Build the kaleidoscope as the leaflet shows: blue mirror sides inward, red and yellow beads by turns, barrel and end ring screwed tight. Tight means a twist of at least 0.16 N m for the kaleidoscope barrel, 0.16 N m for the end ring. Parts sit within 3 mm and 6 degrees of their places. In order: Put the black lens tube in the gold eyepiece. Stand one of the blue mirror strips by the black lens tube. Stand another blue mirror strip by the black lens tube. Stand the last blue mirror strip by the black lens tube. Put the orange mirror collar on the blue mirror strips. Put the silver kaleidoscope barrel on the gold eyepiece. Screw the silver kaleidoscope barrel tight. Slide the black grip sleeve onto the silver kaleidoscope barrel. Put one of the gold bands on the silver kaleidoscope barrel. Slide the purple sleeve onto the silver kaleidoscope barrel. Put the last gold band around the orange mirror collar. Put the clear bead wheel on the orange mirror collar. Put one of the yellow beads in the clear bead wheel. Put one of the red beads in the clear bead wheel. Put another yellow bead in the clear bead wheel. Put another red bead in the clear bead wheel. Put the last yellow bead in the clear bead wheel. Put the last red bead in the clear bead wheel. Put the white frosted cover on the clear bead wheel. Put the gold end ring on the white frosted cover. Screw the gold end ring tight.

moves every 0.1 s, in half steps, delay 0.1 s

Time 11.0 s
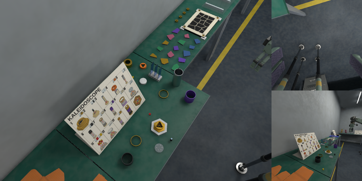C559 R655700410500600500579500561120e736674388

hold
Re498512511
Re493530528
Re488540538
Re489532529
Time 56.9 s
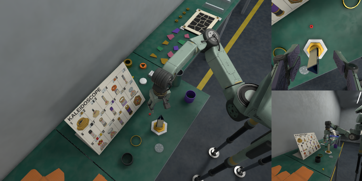C559 R525731369500600500592500539067e586683432

R479520614
R481524614
R483528614
R485528610
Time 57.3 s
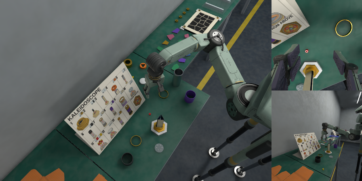C559 R520735393500600499592500539067e596690438

R483528610
R483532610
R485534610
R485534610
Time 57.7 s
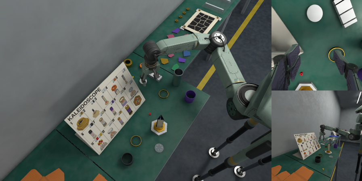C559 R516742417500600499592500539067e601696441

R483536610
R483538608
R481538606
R481538606
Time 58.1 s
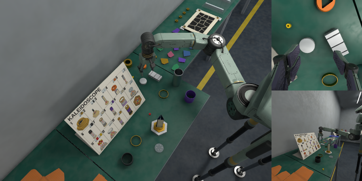C559 R512750440500600499592500539067e602701442

R480538598
R481536588
R485528567
R489518541
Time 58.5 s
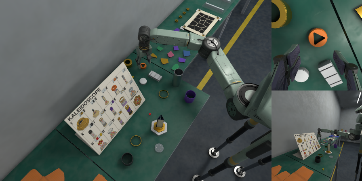C559 R509758460500600499592500539067e597705441

R493508519
hold
hold
hold
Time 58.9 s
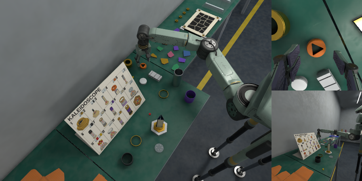C559 R507759464500600500592500539067e594706441

R498508498
R498518498
R498530498
R498534500
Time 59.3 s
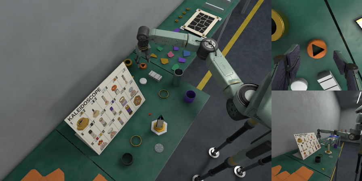C559 R507762464500600500592500539067e594707441

R500532500
R500524500
hold
hold
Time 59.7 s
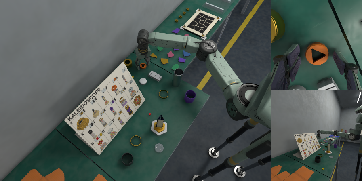C559 R507768464500600500592500539067e595710441

R500500500500500500474
hold
hold
hold
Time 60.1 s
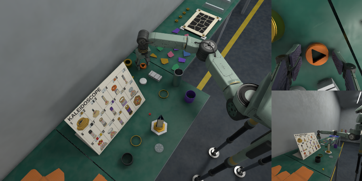C559 R507768464500600500592500539058e595710441

hold
hold
hold
hold
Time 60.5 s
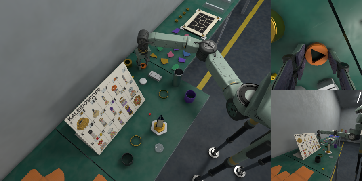C559 R507768464500600500592500539045e595710441

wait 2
R500488496
R503474488
R507462463500498500500
R513454437500494500500
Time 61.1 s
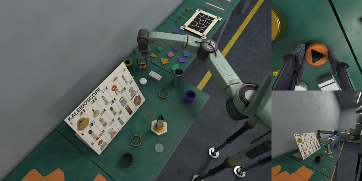C559 R507764462500600500592500539045e595709441

R517448414500486498500
R518446400498480498500
R519450392498476498500
R521452390498472498500
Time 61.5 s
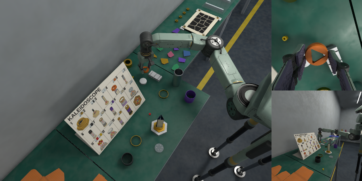C559 R511754443500600501587500549045e601704442

R521454388498468500500
R519456388498466498500
R519458388498466498500
R519460388498464498500e487456487
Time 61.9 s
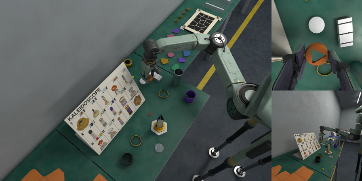C559 R516744420500600501573500568045e603698442

R521460386498462498500e487450485
R519462388498464500500
R519464384498464500500
R519466384498464498500
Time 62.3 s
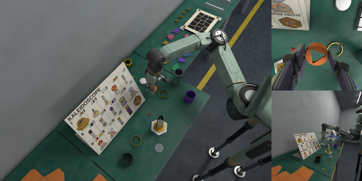C559 R521736396499600501553500585045e600690439

R519466384498466498500
R519470386500470500500
R521474384500472500500
R521480388498476498500
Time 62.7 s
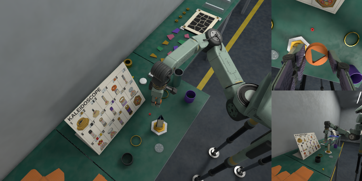C559 R525729371500600501531499595045e590685434

R517490408498484498500e446498472
R511500433498490500500
R505516463498494500500
R503524488
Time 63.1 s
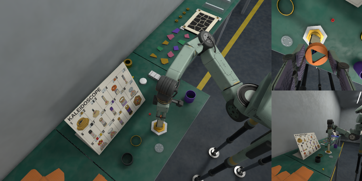C559 R529728353500600501520499598045e578683427

R500518498
hold
hold
R500500502
R500502502
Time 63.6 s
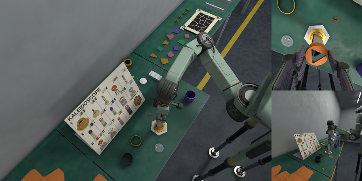C559 R529731353500600500520500598045e578684428

R500506500
R500508500
R500510500
R500510500
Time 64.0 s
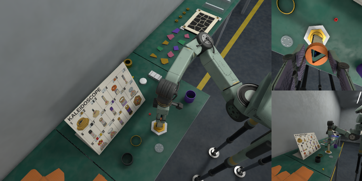C559 R529732353500600500520500598045e578685428

R500512500
R500512500
R500510500
R500510500
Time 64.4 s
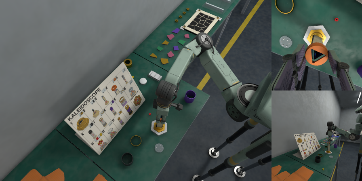C559 R529734353500600500520500598045e578686428

R500510500
R500510500
hold
hold
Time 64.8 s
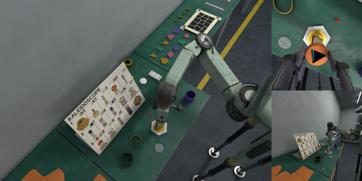C559 R529736353500600500520500598045e578687429

hold
R500500500500500500510
hold
hold
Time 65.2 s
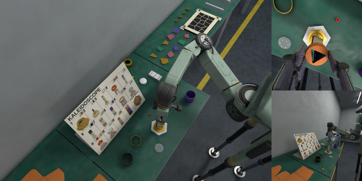C559 R529736353500600500520500598047e578687429

hold
hold
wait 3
R500486500
R502472502500500500518
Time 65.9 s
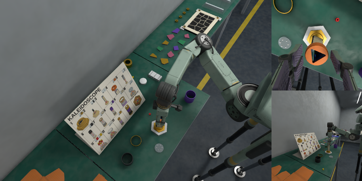C559 R529737353500600500520500598056e578687429

R505466514
R509466531
R519472563500498500500
R529478588
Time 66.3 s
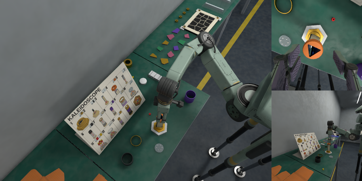C559 R530730357500600500520500598070e581685430

R538486603500496500500e596510540
R541492609e611496533
R543498611502496498500e616490525
R545502609502496498500e614490515
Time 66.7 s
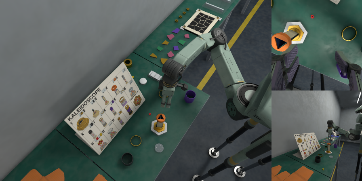C559 R537727378499600499517501598074e601687439

R545506607502496500500e605508511
R547506609502496500500e605510506
R549508606500496500500e598504496
R551512606500496498500e592512495
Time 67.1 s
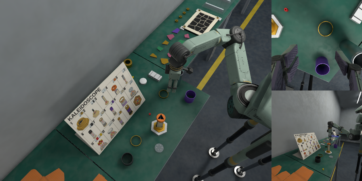C559 R546727401499600500514500599074e624688442

R550514596
R545514587502498500500
R535510565e551502488
R523508540e539476483
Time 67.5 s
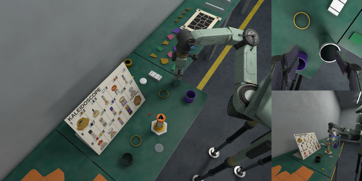C559 R557730422500600499512501599074e642693441

R512504519e519478488
hold
hold
hold
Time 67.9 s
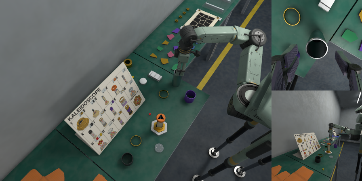C559 R560731428500600500512500599074e647690439

hold
hold
R500510500
R500524500
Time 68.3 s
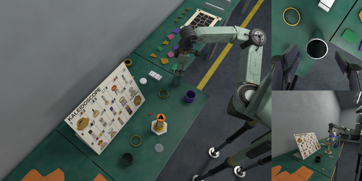C559 R560731428500600500512500599074e647690439

R500542500
R500552500
R500546500
R502532500
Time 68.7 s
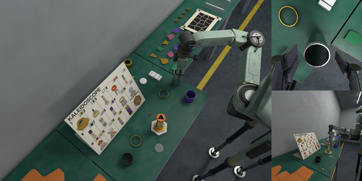C559 R560740428500600500512500599074e648694440

R500516500
hold
R500500500
R500500500500500500472
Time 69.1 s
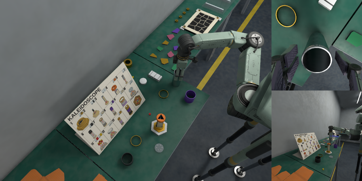C559 R560743428500600500512500599074e648696440

hold
R500500500
hold
hold
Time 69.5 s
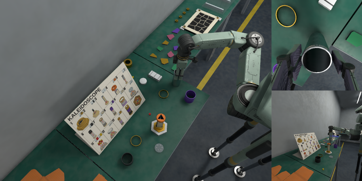C559 R560743428500600500512500599055e648696440

hold
hold
R500500500500500500492
hold
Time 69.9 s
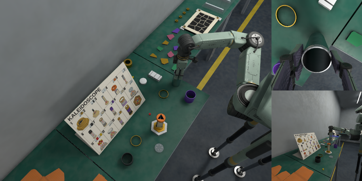C559 R560743428500600500512500599052e648696440

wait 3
R500488496
R497474490
R490456473500498500500
R480442451500496500500
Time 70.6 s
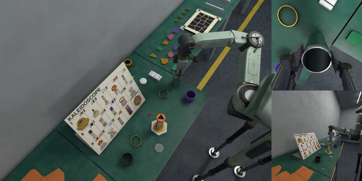C559 R560741427500600500512500599052e648695440

R474432432500488500500e456452498
R469428418500478500500e444450497
R465432413500468500500e434454497
R463434411500464500500e423458496
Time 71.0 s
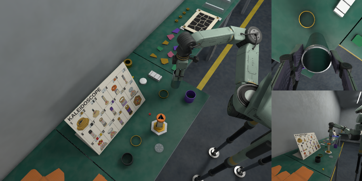C559 R555727413500600501503499600052e639686439

R460438409498460498500e419460493
R460442407498458500500
R458448405498458500500e403478488
R456452403500458500500e385496489
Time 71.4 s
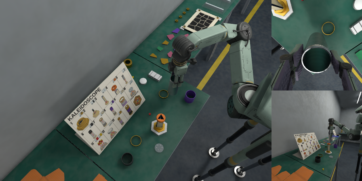C559 R547714393500600500474500596052e622677437

R454458399500458500500
R454464399500460500500
R454470399498464500500e384496459
R454480403498470502500e390504457
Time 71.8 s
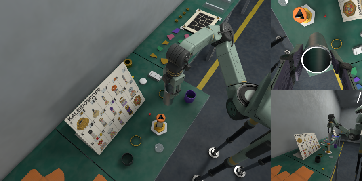C559 R538704372501600501446500584052e598674432

R459494421498478502500
R471504440500486502500
R485516467500492500500
R495522490
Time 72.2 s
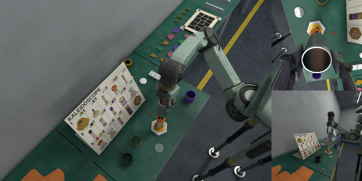C559 R530702355500600501432500573052e579673423

R500518500498500500500
R500506502
hold
hold
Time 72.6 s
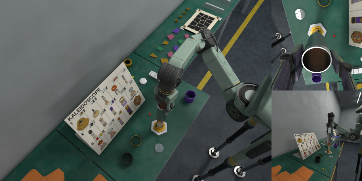C559 R529706353500600500431500572052e578675423

R500500500
R500504500
R500506500
R500508500
R500508500
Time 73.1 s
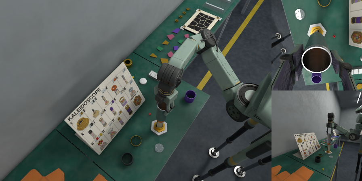C559 R529707353500600500431500572052e578675423

R500508502
R500508502
R500510500
R500510500
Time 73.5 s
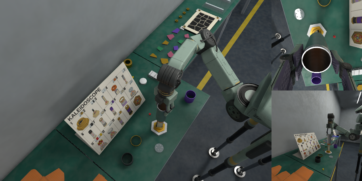C559 R529709353500600500431500572052e578676424

R500508500
R500506500
R500504500
hold
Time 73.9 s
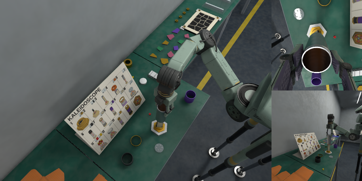C559 R529711353500600500431500572052e578677424

hold
R500510500
R500522500
R500536500
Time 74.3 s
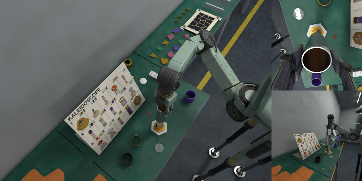C559 R529712353500600500431500572052e578678424

R500546500e503516510
R500550500
R500552500
R500552500
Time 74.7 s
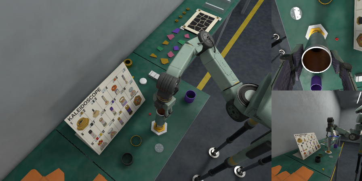C559 R529724353500600500431500572052e578683427

R500548500
R502540500
R502528500
R500514500
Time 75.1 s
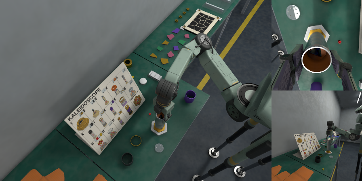C559 R529732353500600500431500572052e577687428

hold
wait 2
R500500500
R500506500
R500510500
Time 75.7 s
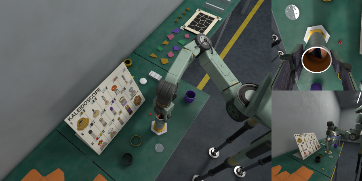C559 R529733353500600500431500572052e577688428

R500510500
R500510500
R500510500
R500510500
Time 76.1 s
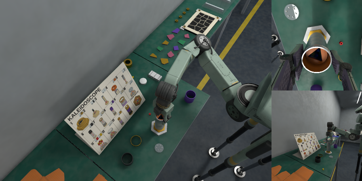C559 R529736353500600500431500572052e577689429

R500510500
R500508500
hold
R500498500
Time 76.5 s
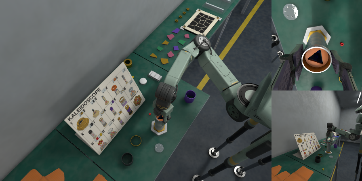C559 R529738353500600500431500572052e577690429

hold
hold
hold
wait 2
R502500500500548500500
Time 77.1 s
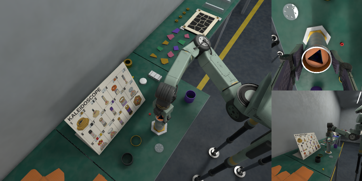C559 R529738353500600500431500572052e577690429

R502500500500598500500
R502500500500618500500
R500500500500616500500e508480495
R500500500500620500500e506486498
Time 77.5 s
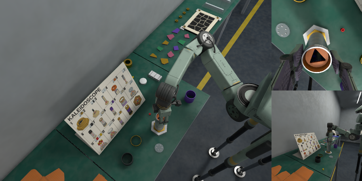C559 R529738353500600500491500600052e579684428

R500500502500620500500e500500500
R500498500500616500500e500502502
R500498500500618500500e500500500
R500498500500618500500e498504500
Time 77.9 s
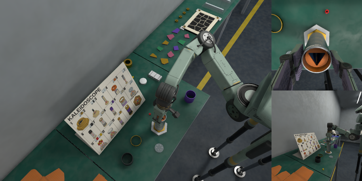C559 R529738353500600500570500571052e580683428

R502498500500618500500e502498500
R502498500500618500500e498502500
R500498500500620500500e502492498
R500498500500620500500e500498498
